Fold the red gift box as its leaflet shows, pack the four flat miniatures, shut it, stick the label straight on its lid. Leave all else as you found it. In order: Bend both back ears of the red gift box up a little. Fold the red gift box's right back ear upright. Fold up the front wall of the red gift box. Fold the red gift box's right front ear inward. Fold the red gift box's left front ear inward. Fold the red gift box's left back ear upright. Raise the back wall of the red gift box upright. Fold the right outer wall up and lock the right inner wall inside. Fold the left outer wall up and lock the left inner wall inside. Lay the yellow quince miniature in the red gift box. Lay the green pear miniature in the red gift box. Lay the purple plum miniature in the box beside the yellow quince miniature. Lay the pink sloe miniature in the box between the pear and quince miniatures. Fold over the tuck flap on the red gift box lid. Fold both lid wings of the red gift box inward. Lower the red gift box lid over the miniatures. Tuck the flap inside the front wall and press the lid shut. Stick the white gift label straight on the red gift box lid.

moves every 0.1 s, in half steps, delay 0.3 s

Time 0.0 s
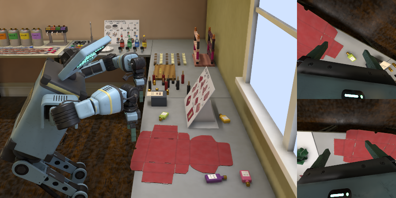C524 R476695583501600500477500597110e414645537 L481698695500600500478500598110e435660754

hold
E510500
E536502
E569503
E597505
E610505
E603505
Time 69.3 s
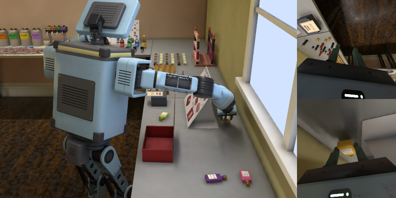C524 R617735691518581556402514511047e565648612 L431671785519593533413500548040e346640761

hold
hold
hold
hold
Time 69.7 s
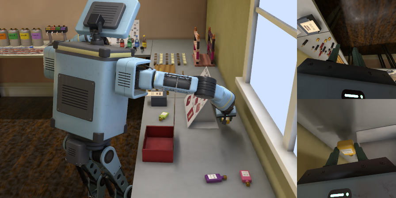C524 R614732682517581556402514510047e564644602 L431671785519593533413500548040e346640761

hold
R502500499
hold
hold
R500498500
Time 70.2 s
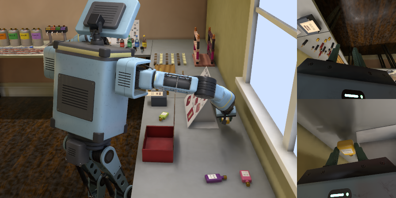C524 R614732682517581556402514510047e564644602 L431671785519593533413500548040e346640761

hold
hold
R490474489498506496500 L513506518498490501504
R481450478495512494500e496456460 L526512536498482501500
R477438476495514494500e491460449 L529516542498478501500
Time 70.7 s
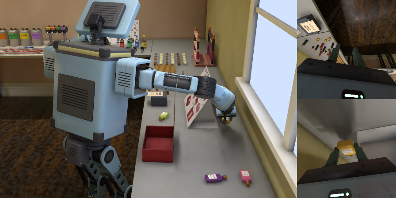C524 R614732682517581556402514510047e564644602 L431671785519593533413500548040e346640761

R475438476496514495500e484474443 L529516542497478499500
R478434477497514493500e479492439 L530512543497478499500
R480424472496518491500 L535516550498474501500
R482414467493522490500 L540526556496470502500
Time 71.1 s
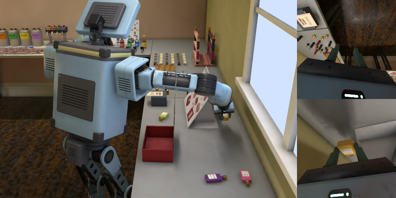C524 R610723679524582552403518517047e563638595 L435674791514593533408500538044e353641764

R488398470495524489500 L545518561496468500500
R488398475496524491500 L543520561496468500500
R487398486496524495500 L543520561498468501500
R482398500496522497500 L545520561498466501500
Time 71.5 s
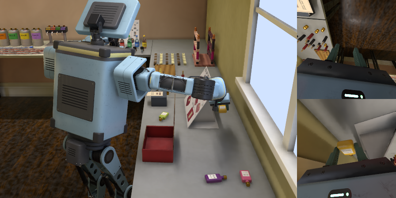C524 R605706672536582545408524529047e558637580 L443677803507594533402501519044e366642766

R470406521498520501500 L543520557497468499500
R459416540500516504500 L539518552497474499500
R448428554499512507500 L524510535498484501500
R438440561501508511500 L508502512500494500500
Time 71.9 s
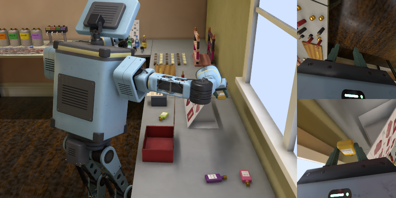C524 R602684669547581535415529545047e555637576 L453682816498595530400500494044e385642766

R434448565503506512500 L501498502
R430454567504504513500e519456566
R428462568503502516500
R426464567502500519500
